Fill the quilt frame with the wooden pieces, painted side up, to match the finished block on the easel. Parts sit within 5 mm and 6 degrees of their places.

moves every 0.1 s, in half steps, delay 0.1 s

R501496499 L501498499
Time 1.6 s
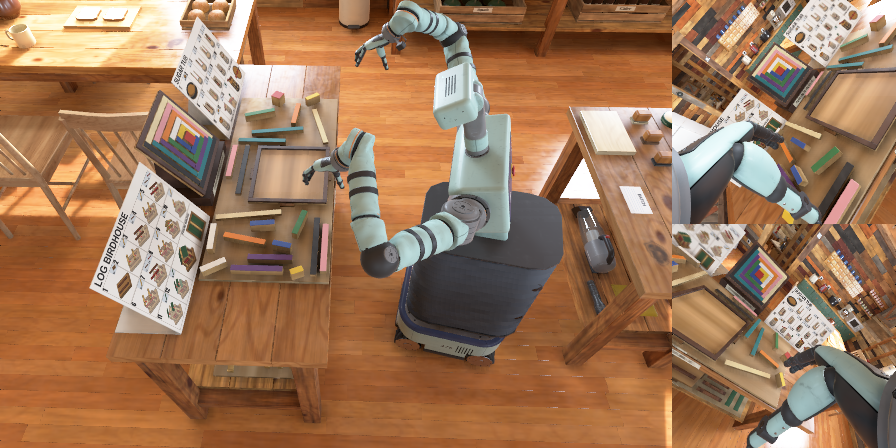C553 R526731589500600500403500524081t513490603i518589604m503590605e599725623 L488745471500600500597500476081t513510603i518411604m503410605e522729396

B503499502
L503496500 B512497507
R500500500 B524494513
B536491519
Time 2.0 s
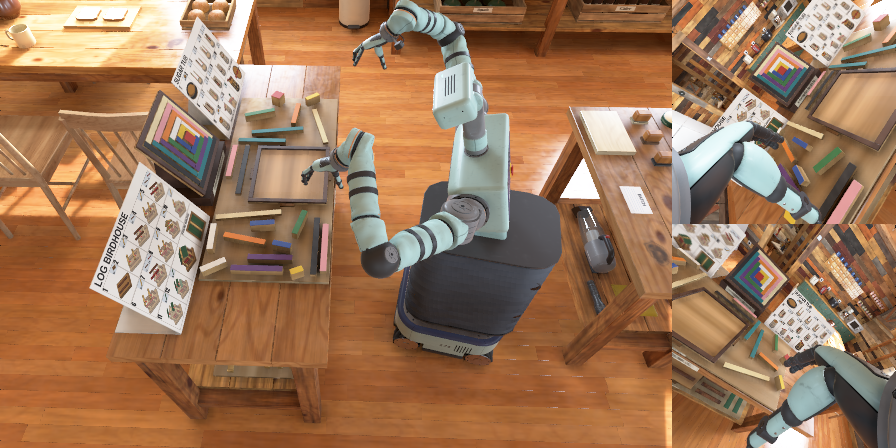C553 R522730589499600500403499523081t513490603i518589604m503590605e595725624 L486745470500600500597501477081t513510603i518411604m503410605e521729396

R490504505 B545489524
L496500502 B551487528
B555486530
B557486531
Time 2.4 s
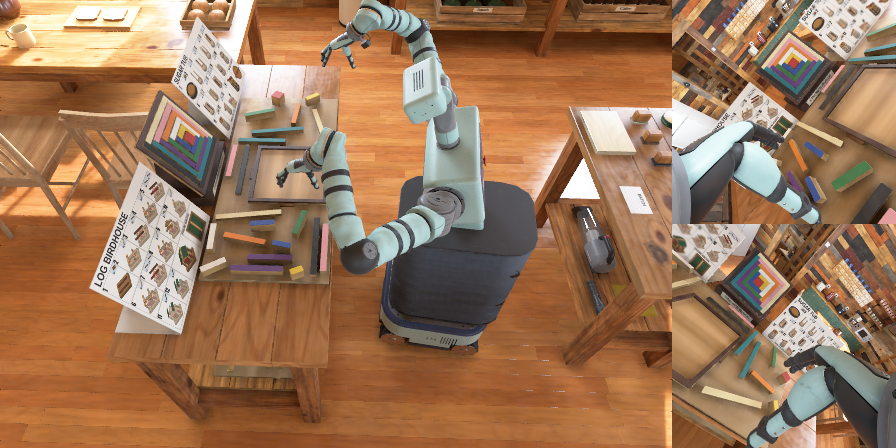C553 R494731591500600500401500515081t513490603i518589604m503590605e568726630 L467746470500600500599500485081t513510603i518411604m503410605e510729398

B556487530
B552488528
B545489524
B535491519
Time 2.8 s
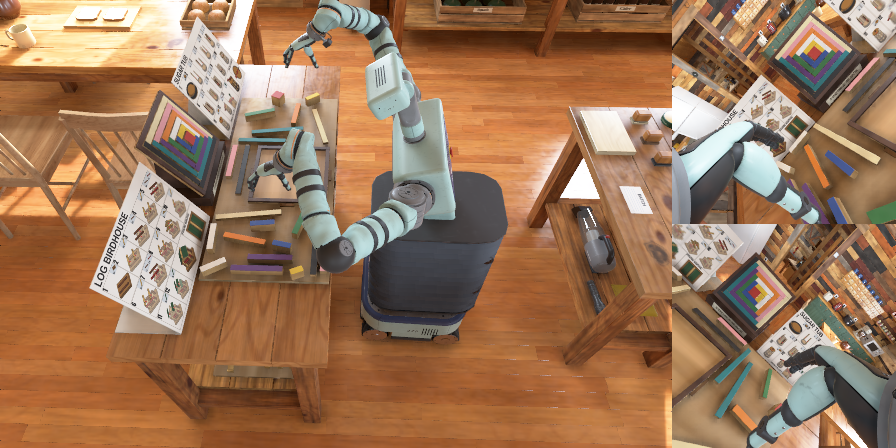C553 R463731590500600500400500506081t513490603i518589604m503590605e533725636 L447746467500600500600500494081t513510603i518411604m503410605e497729399

B524493514
B513496507
hold
hold
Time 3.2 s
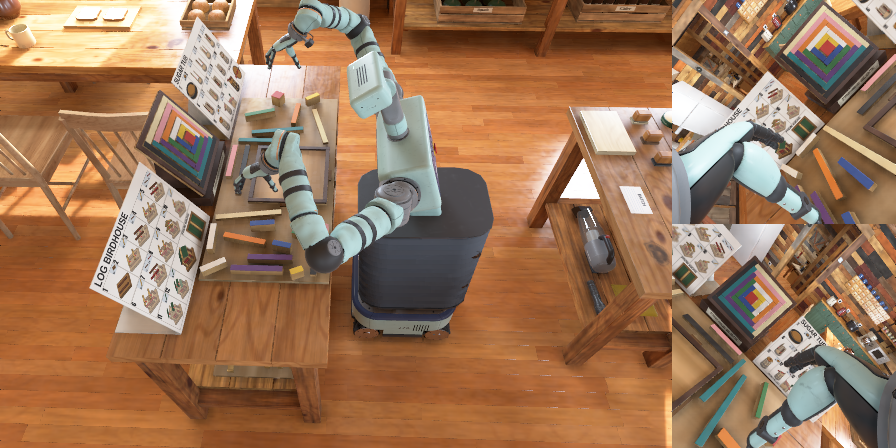C553 R452731589500600500400500503081t513490603i518589604m503590605e517725638 L440745465500600500600500497081t513510603i518411604m503410605e491728399

hold
hold
hold
hold
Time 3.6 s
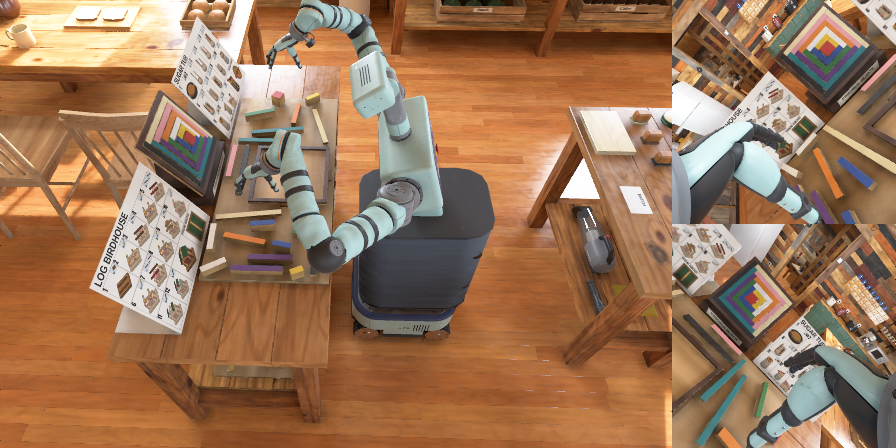C553 R453731589500600500400500503081t513490603i518589604m503590605e516725638 L441745465500600500600500497081t513510603i518411604m503410605e491729400

hold
hold
hold
hold
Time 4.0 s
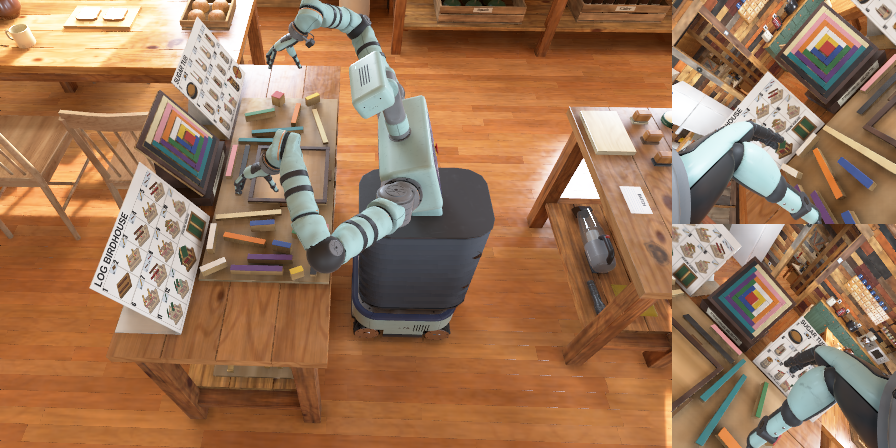C553 R453731589500600500400500503081t513490603i518589604m503590605e517725638 L441745465500600500600500497081t513510603i518411604m503410605e491729400

R501498499
R501500493496500499500
R502502486490500496500
R502506477483500495500
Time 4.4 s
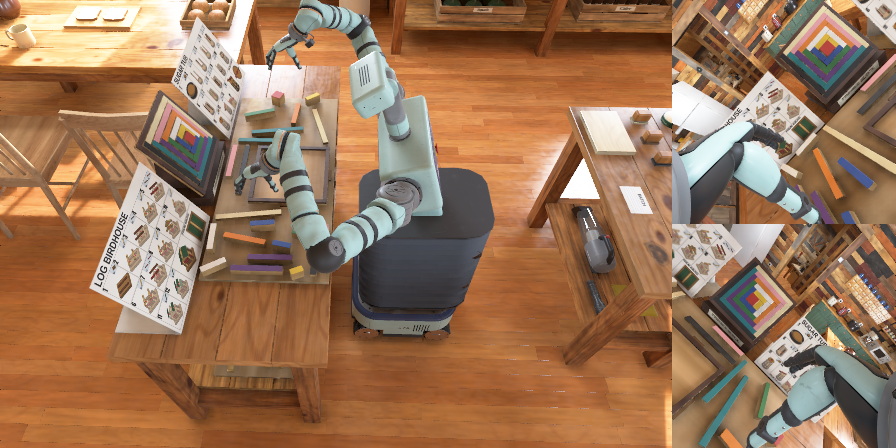C553 R452731588501600497400501503081t513490603i518589604m503590605e516726638 L441745465500600500600500497081t513510603i518411604m503410605e491729400

R501510466476502491500e493504499
R502512456467504486500e489506498
R505510447458504484500e487512499
R507508439449506478500e486512498
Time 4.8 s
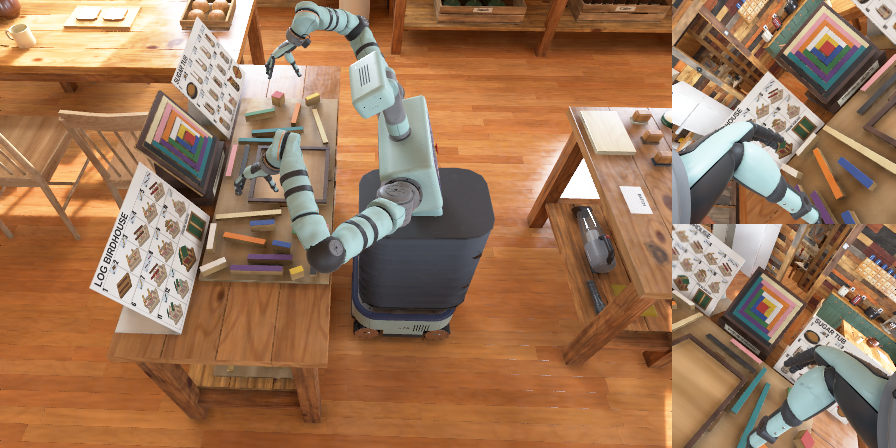C553 R453734579509597476401510504081t513490603i518589604m503590605e515727637 L441745465500600500600500497081t513510603i518411604m503410605e491729400

R509502430442510472500e486512498
R512494424436514463500e484516499
R513484423428518454500e484518499
R511470426421524444500e484522499
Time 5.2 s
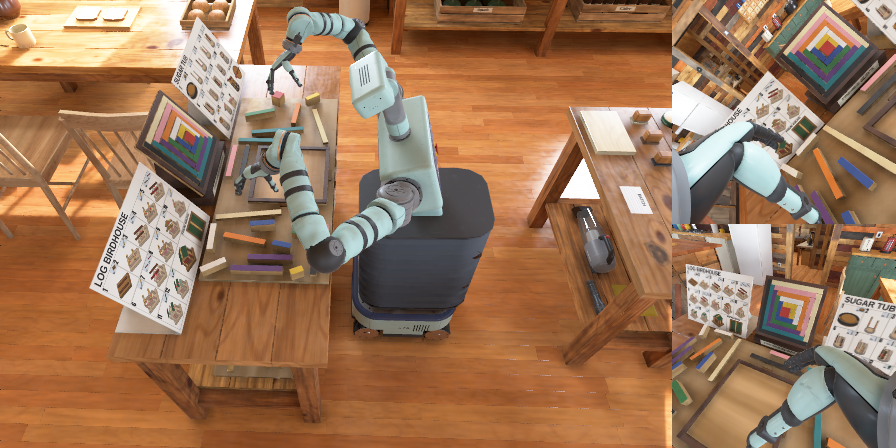C553 R455734562525572435406535502081t513490603i518589604m503590605e512729637 L441745465500600500600500497081t513510603i518411604m503410605e491729400

R505458432416528432500e482528499
R496444442413530418500e480528498
R481432458411532405500e486528501
R464430478409532392500e485534502
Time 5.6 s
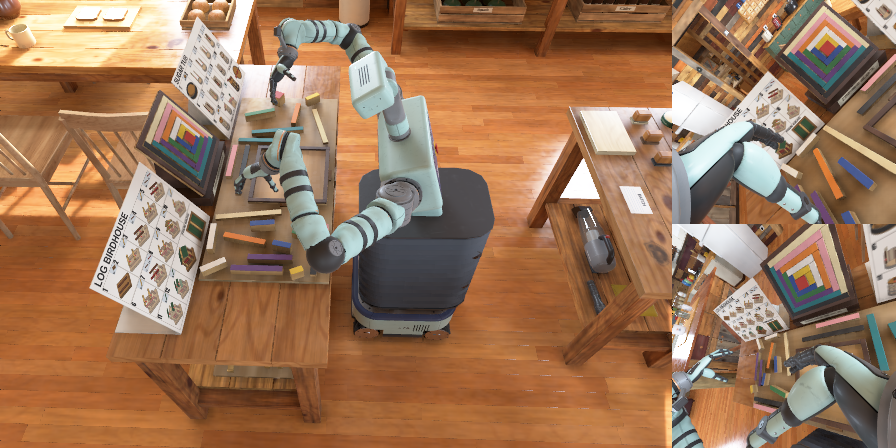C553 R454721546528501404438576483081t513490603i518589604m503590605e509734637 L441745465500600500600500497081t513510603i518411604m503410605e491729400

R443434500408532378500e486536501
R423446522407528367500e484538499
R406470541404524359500e489540501
R391502557402520352500e490546502
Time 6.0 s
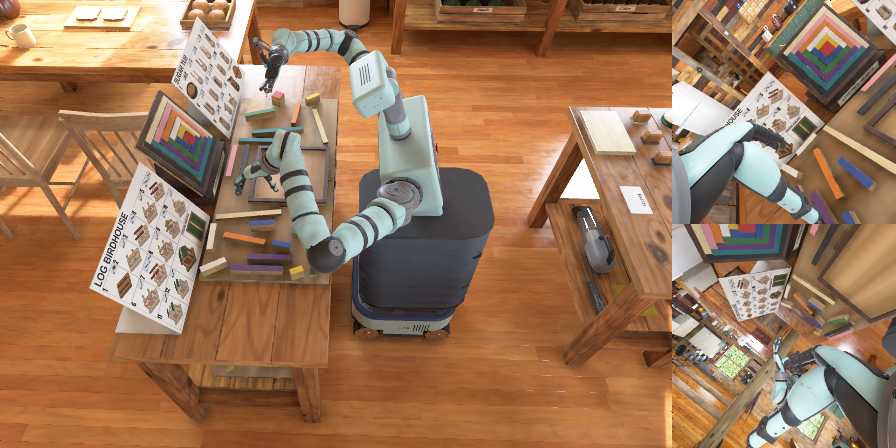C553 R438707549471436429507572431081t513490603i518589604m503590605e506741637 L441746465500600500600500497081t513510603i518411604m503410605e491728400

R386530569402516349500
R393550567398514356500
R406548558399516370500
R424554545405516378500
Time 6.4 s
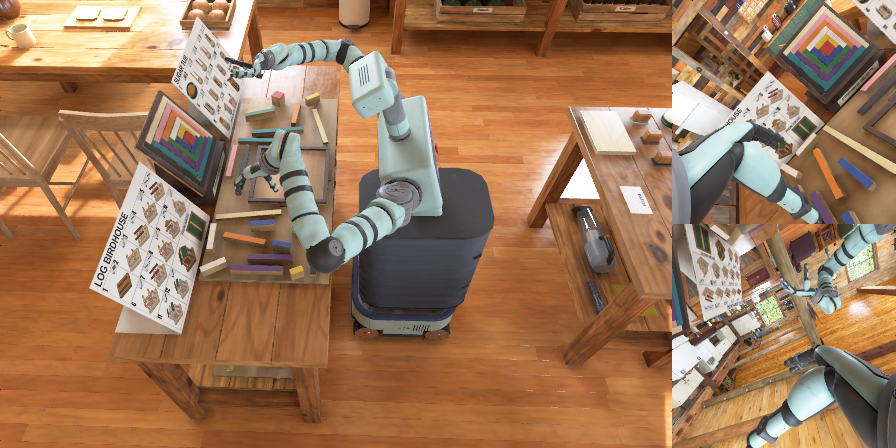C553 R411715565406474478529476407081t513490603i518589604m503590605e504749637 L441745465500600500600500497081t513510603i518411604m503410605e491729400

R445572528411512381500
R468594511424512385500e476546481
R489610503448516393500e481532485
R506616505470522405500
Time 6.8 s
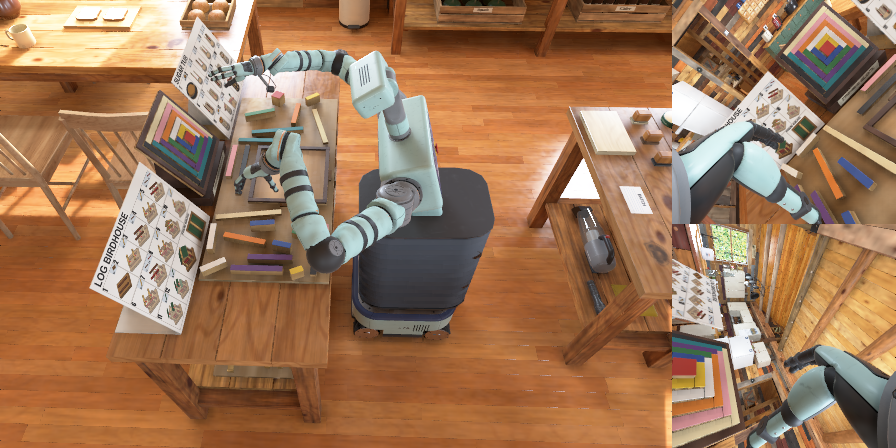C553 R401736570414548481470424442081t513490603i518589604m503590605e499759634 L441745465500600500600500497081t513510603i518411604m503410605e491728400

R519612509483528414500
R529600516491532424500e491492495
R535588521495534434500e493496493
R538574524499534442500e493496493
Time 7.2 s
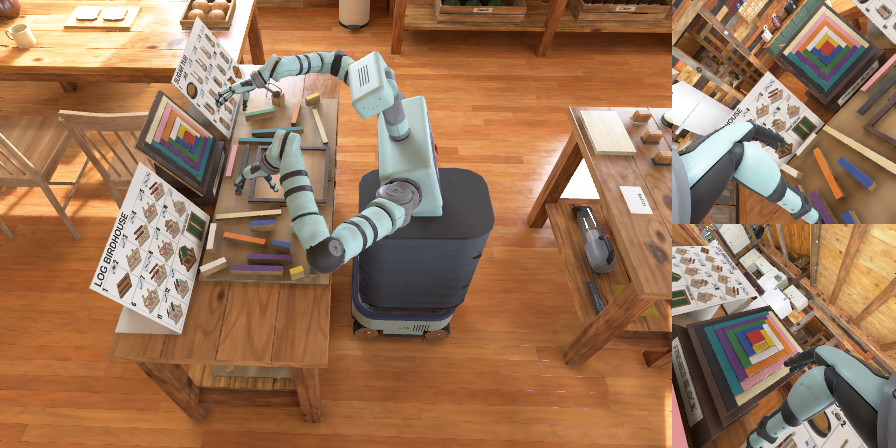C553 R406762573454588486420452464081t513490603i518589604m503590605e498759634 L441746465500600500600500497081t513510603i518411604m503410605e491729400

R539562525502534450500e491496495
R537550525504532460500e491498495
R531538525506528467500e491496495
R528528523506524473500e493496493
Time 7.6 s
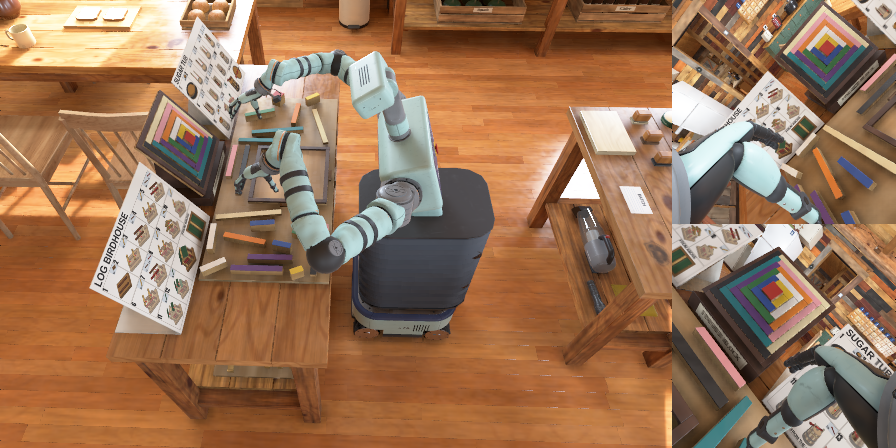C553 R415776579484599494402483487081t513490603i518589604m503590605e498758633 L441745465500600500600500497081t513510603i518411604m503410605e491729400

R526522519506520478500e493500493
R522514515506516484500e491500495
R515510511507512490500e491502495
R506502505504506496500
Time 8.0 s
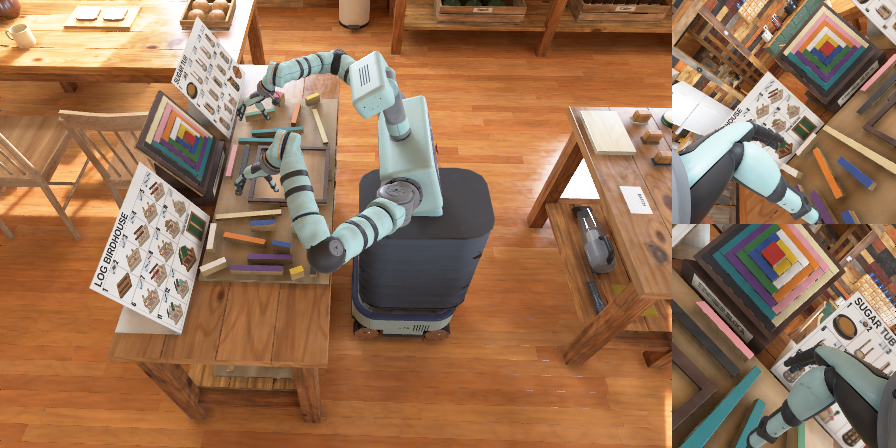C553 R420782583499600499400499501081t513490603i518589604m503590605e497757633 L441746465500600500600500497081t513510603i518411604m503410605e491729400

R504496501501502499500
hold
hold
hold
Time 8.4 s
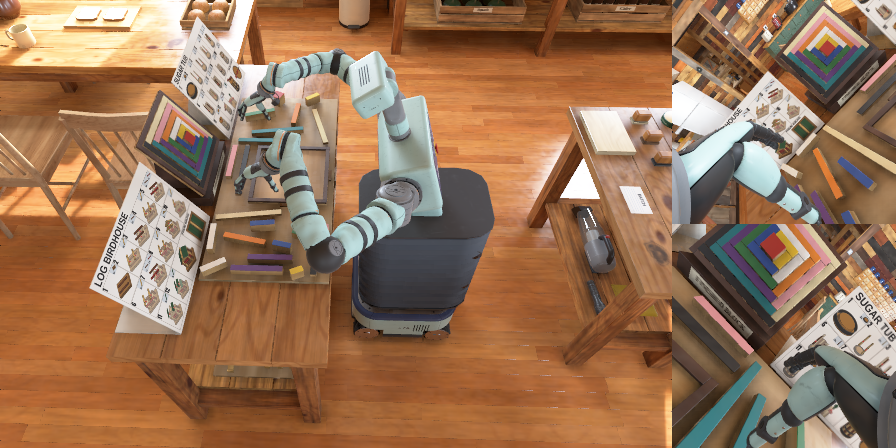C553 R421782584500600500400500503081t513490603i518589604m503590605e497757633 L441745465500600500600500497081t513510603i518411604m503410605e491729400

hold
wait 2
R504494498
hold
R503496500
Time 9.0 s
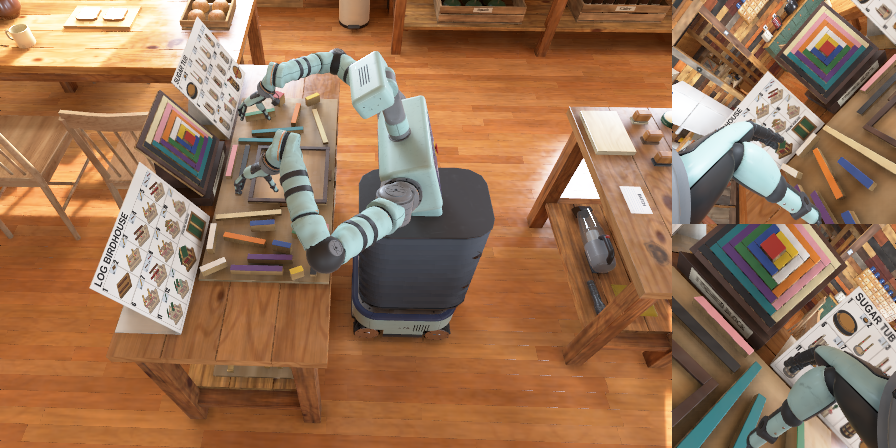C553 R421782584500600500400500503081t513490603i518589604m503590605e497757633 L441745465500600500600500497081t513510603i518411604m503410605e491729400

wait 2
R503492500 L503492500
R503476500e501478496 L506478500e510474501
R506458500e508456494 L508460500500500503500e521448500
R508444500500500503500e511444491 L511446499e523438502
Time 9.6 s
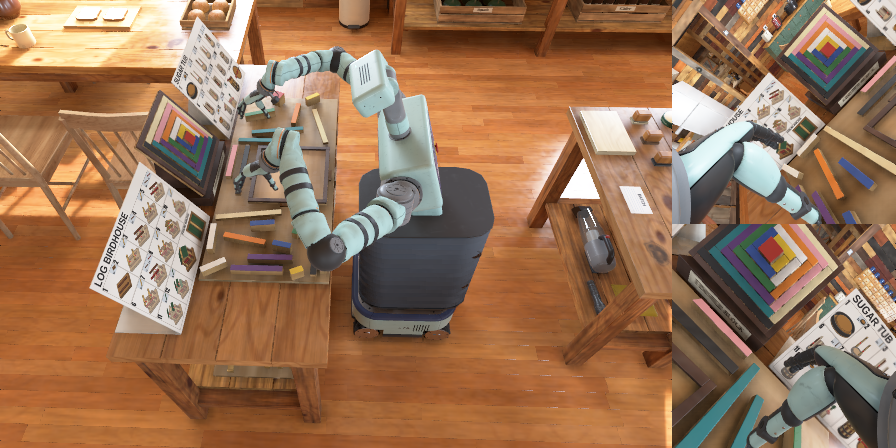C553 R421778584500600500400500503081t513490603i518589604m503590605e497755633 L441742465500600500600500497081t513510603i518411604m503410605e492726400

R507442498e508444488 L508442500e517438508
R501444499e504446487 L503442500e513440509
R499454501e505454488 L497454500e510450507
R497460500e505456488 L496460499e510454507
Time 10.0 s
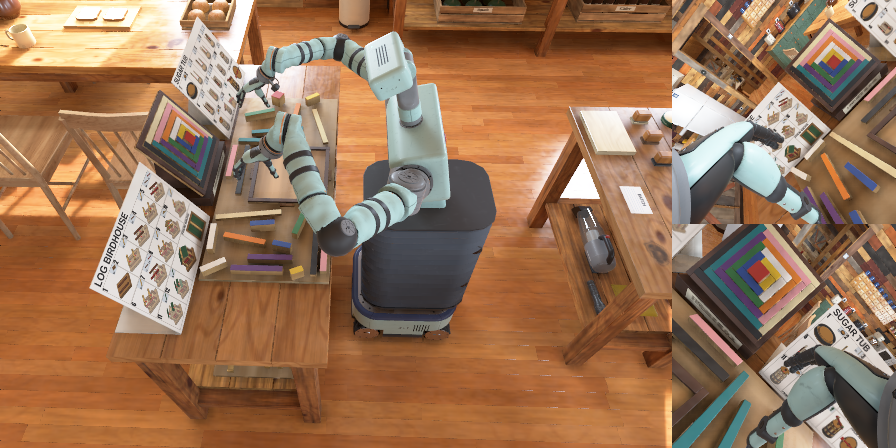C553 R422766584499600500400499503081t513490603i518589604m503590605e500741631 L442730465499600500600501497081t513510603i518411604m503410605e497711400

R500462500e505458488 L500462500e510454504
R503460500500500500500e505460488 L501462499e509454505
R501466499e504460487 L500466500500500500500e509456505
R500482500e502472489 L500480500e503468506
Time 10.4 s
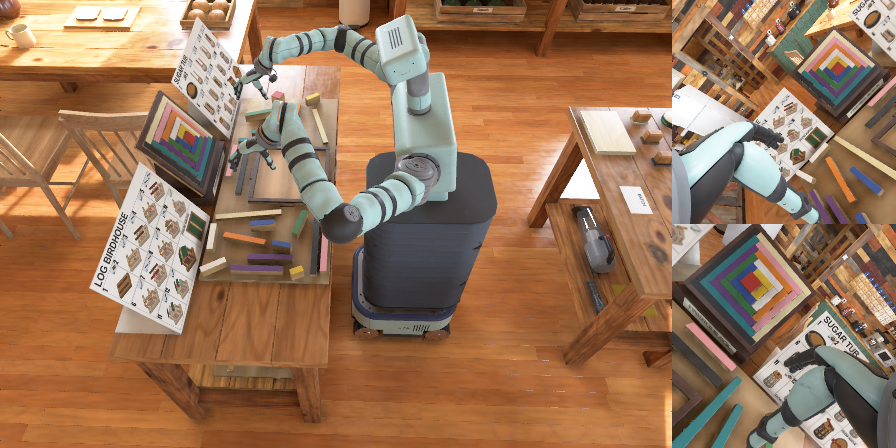C553 R421758584499600500400499503081t513490603i518589604m503590605e502731629 L441722465499600500600501497081t513510603i518411604m503410605e500700401

R500496500501500499500 L497496500e500488503
R500502500 L497502500501500499500
hold
R500492500499500501500
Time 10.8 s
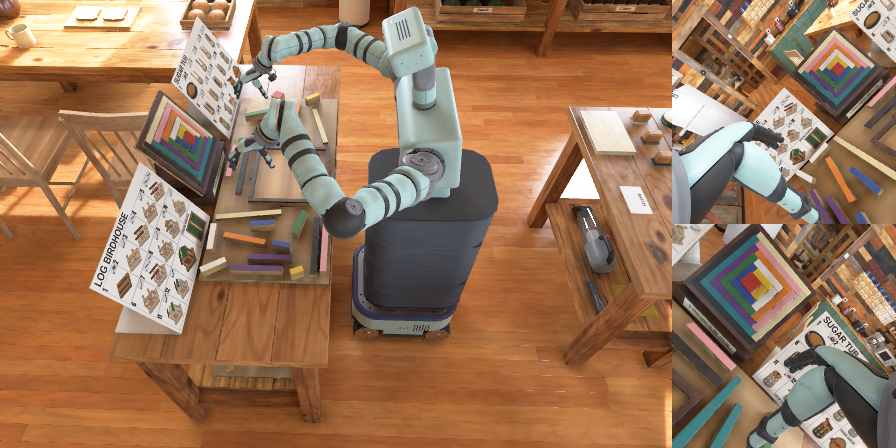C553 R421758584500600500400500503081t513490603i518589604m503590605e502728628 L441721465501600500600499497081t513510603i518411604m503410605e501696402

hold
R506496497t500504501i500497501m500496500 L510494498499504501500t500497501i500503501m500504500
R502510486t500509501i500491501m500490500 L513494498499520501500t500491501i500509501m500509500
R499522475t500511501i500489501m500488500 L517496496500538500500t500488501i500511501m500512500
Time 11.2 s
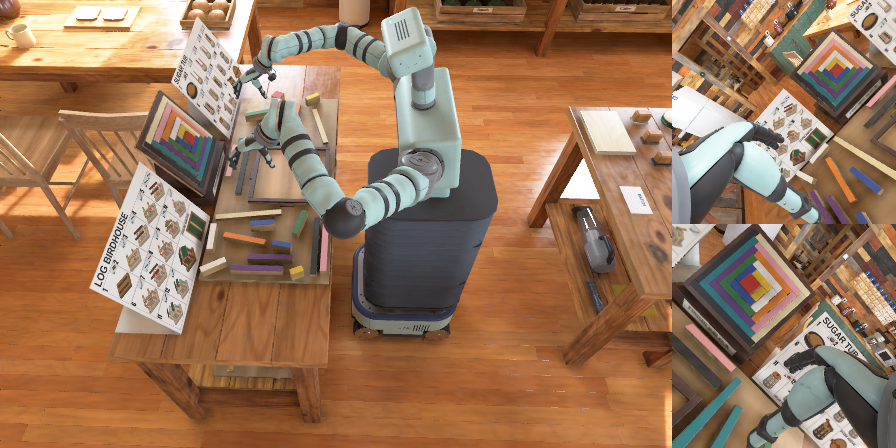C553 R421758583500600500400500503081t513491604i518588605m503588605e502728628 L441721465500600500600500493081t513509604i518412605m503412605e501696401

R497528468t500513500i500488500m500488500 L524498495501556499500t500488500i500512500m500512500
R495532463t500511500i500489500m500488500 L529498492503568500500t500489500i500511500m500512500
R495540455t500512500i500489500m500488500 L532496491501574501500t500489500i500511500m500512500
R495546449t500513500i500488500m500488500 L535496494500574500500t500487500i500511500m500512500
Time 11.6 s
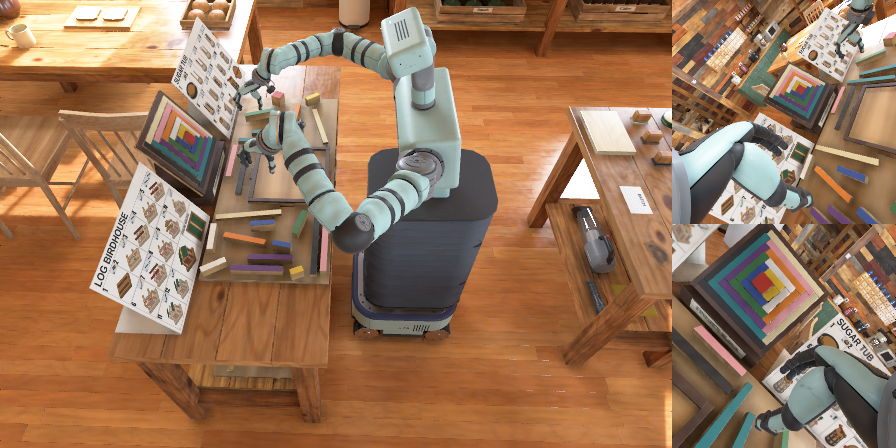C553 R419766576500600500400500503054t513506605i518573606m503573605e499732625 L446721464500600500587500451055t513495605i518428606m503427605e506701395

R493548448t500508500i500492500 L534496496500574500500t500496500i500505500m500505500
R493550448t501513498i500493499m500496499 L531508496501574499500t501487498i500507499m500504499
R493550448t500501500i500497500m500498500 L531544496501574499500t500499500i500503500m500503500
R493550448t500501500i500498500 L532576494501576499500t500497500i500504500m500504500
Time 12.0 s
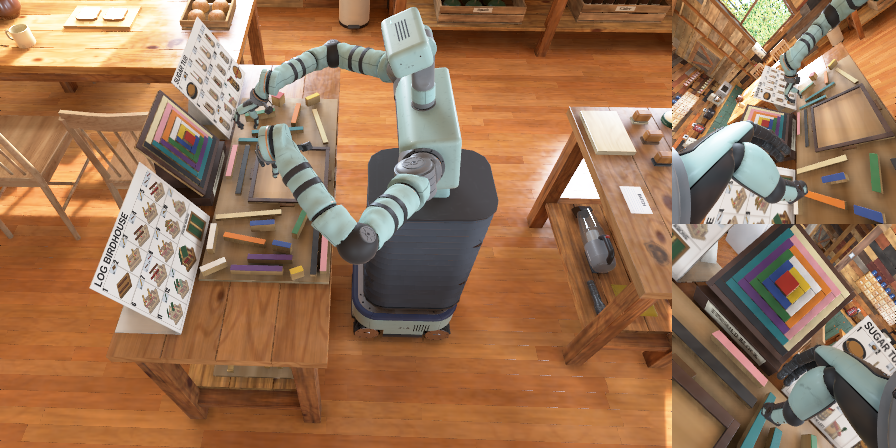C553 R417777564500600500400500503031t513519604i518562605m504563605e494738618 L453723463499600500547501412035t513483604i518437605m503436605e508706392

R495550446t501514497i500488498m500493499 L532590494501576499500t500492499i500507499m500504500
R495550446t500501500i500499500m500498500 L534594496500574500500t500501500i500501500m500501500
R493548448t499498500 L534594496499574499500t500494499i500504499m500502499
R495546452 L534594496499574499500t499503500i500498500m500500501
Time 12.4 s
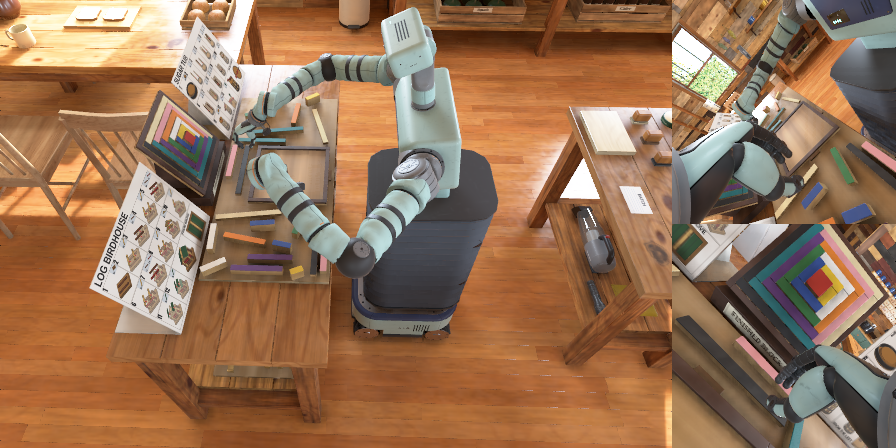C553 R415789552500600500400500503021t514524603i518556605m504559605e490746608 L460744461499600501491501400027t513480604i518441605m503439605e508718391

R495536461t499496501 L532594497499574499500i500498500m500500501
R497524468 L532592497499574499500t500503501m500500501
R497518473 L532592497500574500500
R499512480 L532592497500574500500
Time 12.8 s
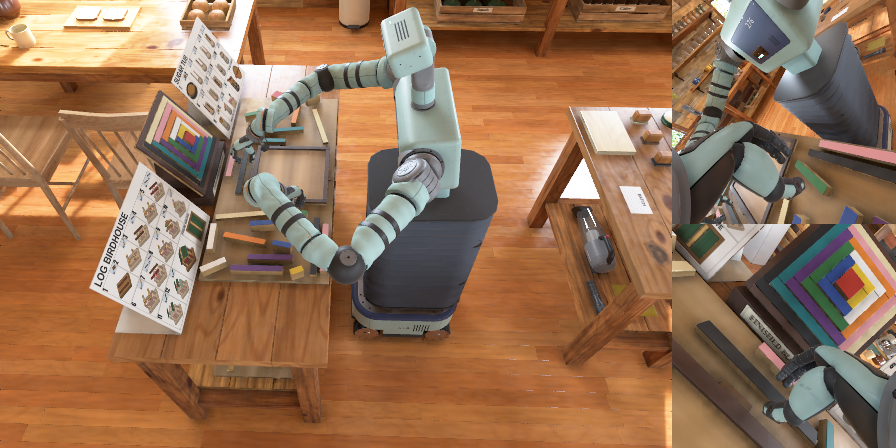C553 R414797543500600500400500503030t512518605i518560605m504560605e487751600 L467765460500600501439501421030t513482604i518440605m503439606e503730394

R501504490 L532592497499574501500
L534592496499574501500
L534592496497574500500
L530584497497568500500
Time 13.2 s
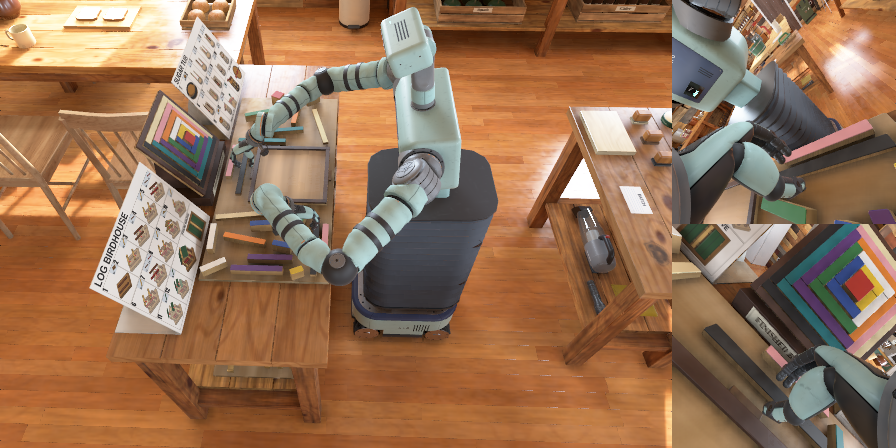C553 R413799541500600500400500503030t512518605i518560605m504560605e486752597 L473787458501600501405501467030t513482605i518439605m503440606e499742399

L523558499499552501500
L517532499499534501500e491508513
L510512498499516501500
L504500501500504500500
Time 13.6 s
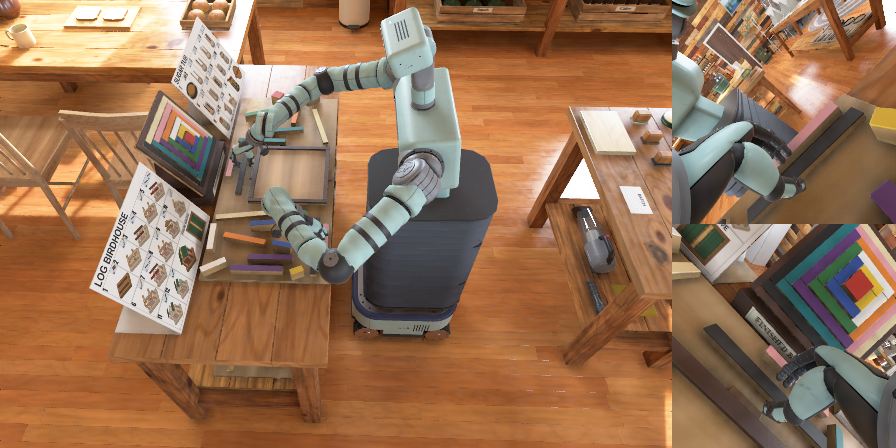C553 R413799541500600500400500503030t512518605i518560605m504560605e487752597 L478799458501600500400501502030t513482605i518439605m503440606e497748404

hold
hold
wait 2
L503494500
hold
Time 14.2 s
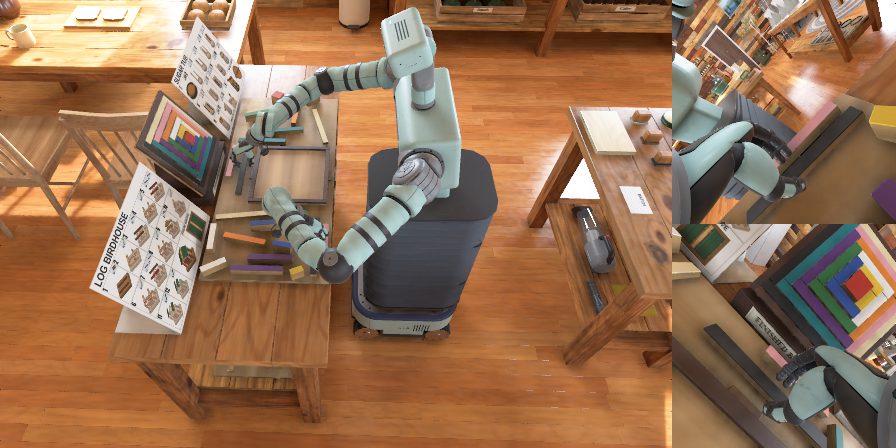C553 R413799541500600500400500503030t512518605i518560605m504560605e487752597 L478799458501600500400501503030t513482605i518439605m503440606e496748404

hold
R500502503
R499508501
R500510500
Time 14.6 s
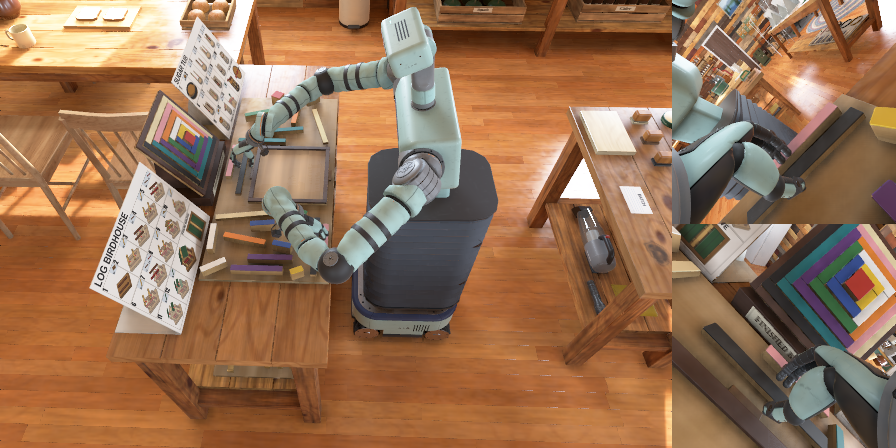C553 R413800541500600500400500503029t512518605i518560605m504560605e487752597 L478799458501600500400501503030t513482605i518439605m503440606e497748404

R501506501
R504502501
R507502501
R506504500
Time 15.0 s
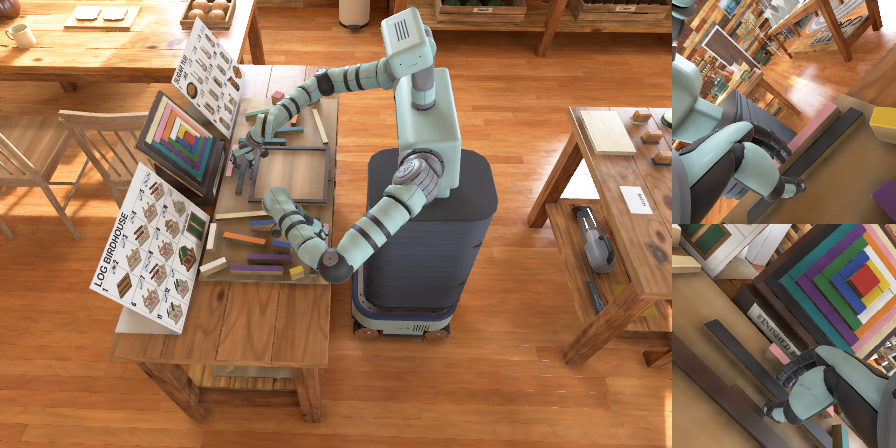C553 R413802541500600500400500503029t512518605i518560605m504560605e487753597 L478799458501600500400501503030t513482605i518439605m503440606e497748404

R504506501
hold
hold
Rt500499500 L501496501
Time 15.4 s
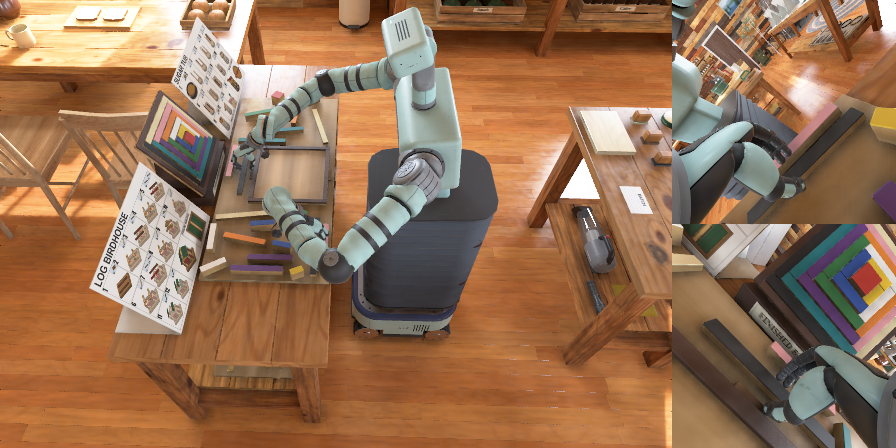C553 R413802541500600500400500503029t512519604i518560605m504561605e487754597 L478799458501600500400501503030t513482605i518439605m503440606e497748404

R501502501
R501504501t500503500i500497500m500498500
R501506501t500505500i500495500m500495500
R501508501i500495500
R500510503i500495500m500495500
Rt501505500i500495500m500495500
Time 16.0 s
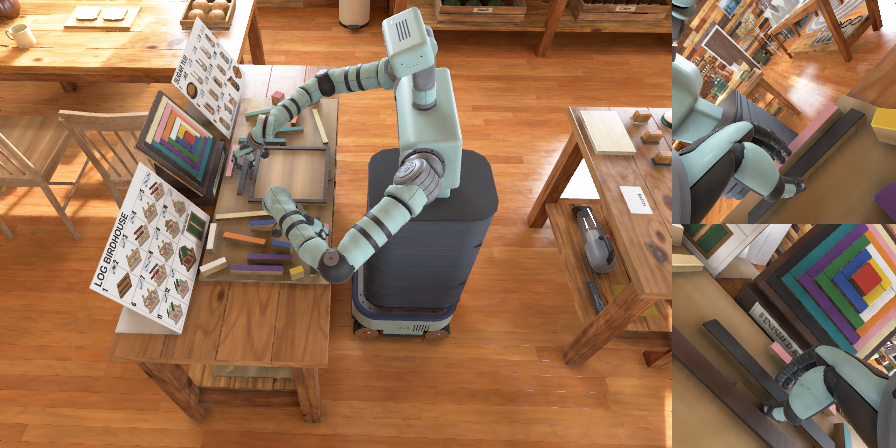C553 R413802541500600500400500503025t512519605i518556605m504557605e487754596 L478798458501600500400501503030t513482605i518439605m503440606e496748404

Rt501506500i500495500m500495500
Ri500495500m500495500
Rt501507500i500494500m500495500
Rt500508499i500494500m500495500
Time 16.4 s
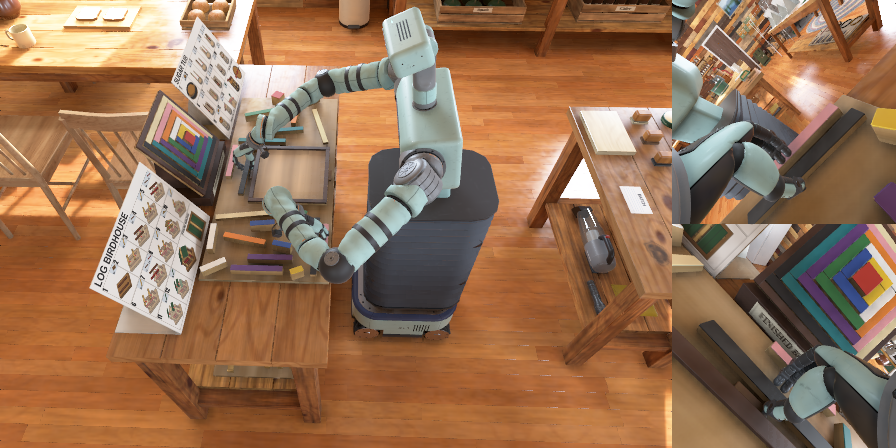C553 R413802541500600500400501503019t512519605i518551606m504551605e487754596 L478798458501600500400501503030t513482605i518439605m503440606e496748404

Rt500509499i500494500m500495500
Rt500505499i500499499m500495500
R500508503t501508498i500496498m500499499
R501504501t501513497i500494498m500499499
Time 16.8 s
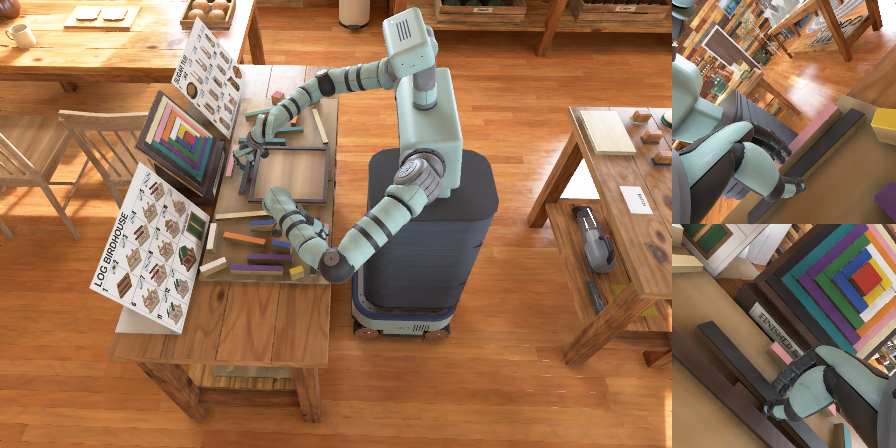C553 R413802541500600500400500503015t512519606i518547606m504546606e487754596 L478798458501600500400501503030t513482605i518439605m503440606e496748404

R501492501
R506472503
R528440499m500499499e498472523
R558418496t500504499i499497499m500498499
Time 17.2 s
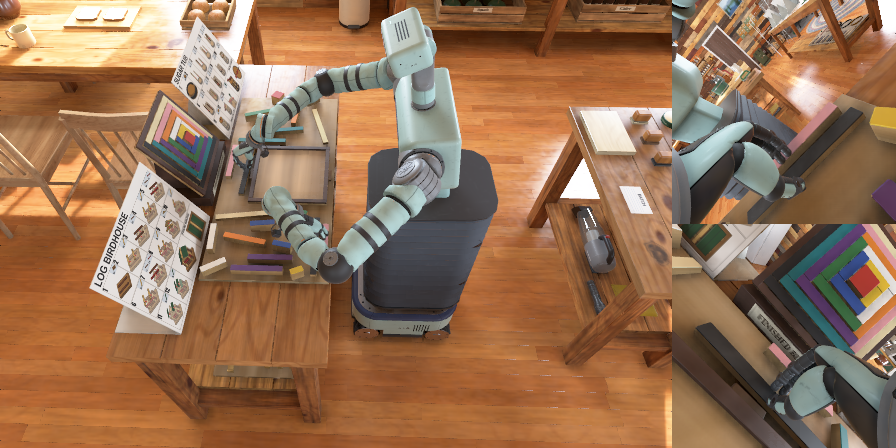C553 R413800541500600500400500503002t513529603i518542605m504546605e487753597 L478799458501600500400501503030t513482605i518439605m503440606e496748404

R592440491t500504499
R616478489t500500502i500500501m500497501
R623496490t500500502
R623498490t500501501
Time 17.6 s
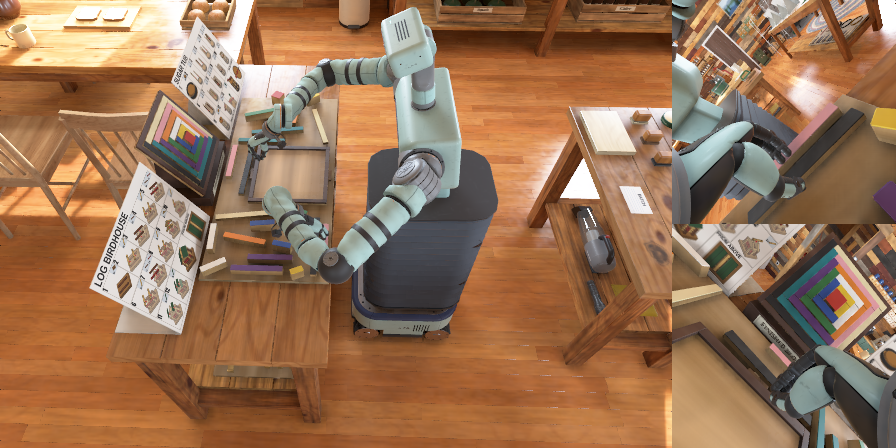C553 R432789539499600500400499503000t513532603i517541605m504544604e489749606 L478798458501600500400501503030t513482605i518439605m503440606e497748404

R604498489t500504500
R555498496t500505500
R517498499t500503499i500498499
Rt501509497i499493498m500497499
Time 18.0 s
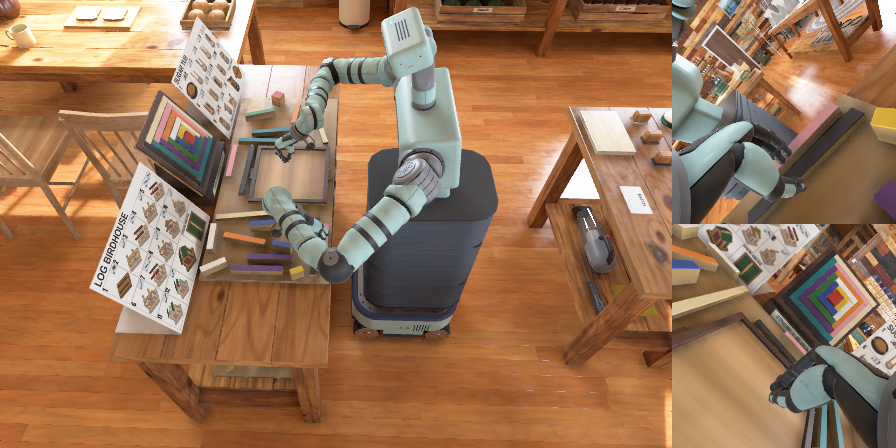C553 R452789537499600500400499503000t512533605i518542605m504542605e492751610 L478798458501600500400501503030t513482605i518439605m503440606e496748404

Rt501508497i499494498
R496496502500500500500t501504499i500497499m500499500
R475496507t501498500i500503501m500505501
R447498511t501489501i500514502m500510500
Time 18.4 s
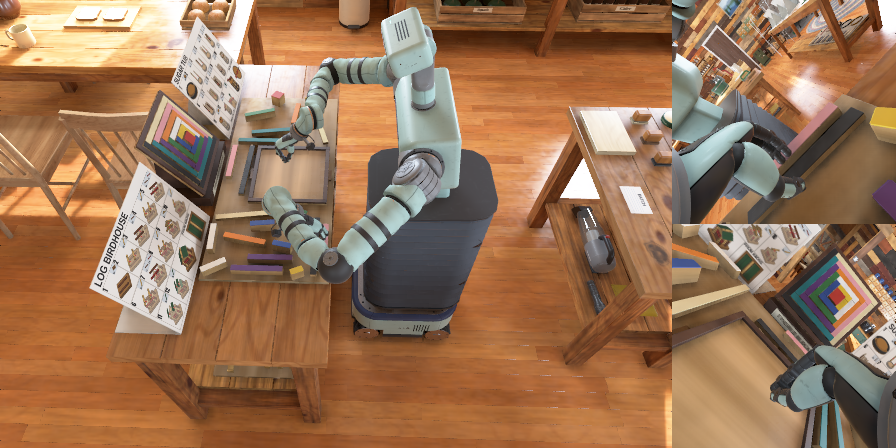C553 R451789537500600500400500503000t512535604i518542605m503541605e492751610 L478798458501600500400501503030t513482605i518439605m503440606e496748404

R417498517500502500500t501485500i501519501m500519500
R396502519500504500500t500486500i500516499
R388526522i500510498
R393546522500502503500
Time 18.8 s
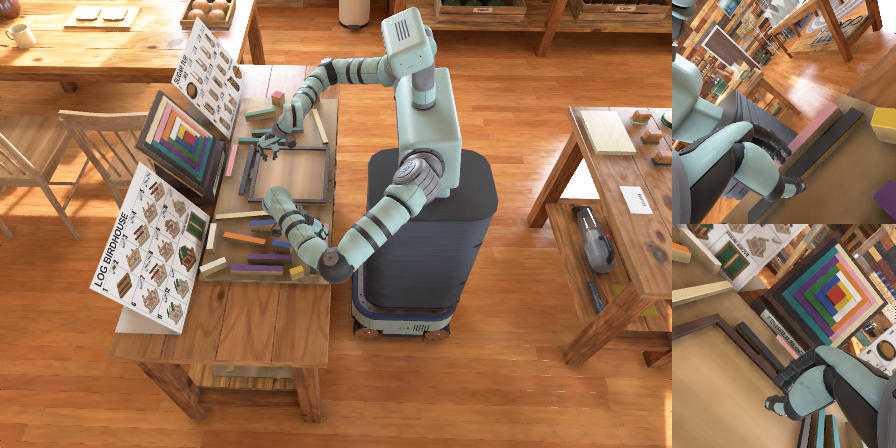C553 R434790540501600500400501505021t513522605i518556607m503557605e490750607 L478798458501600500400501503030t513482605i518439605m503440606e496748404

R416544518
R443530513
R472514507
hold
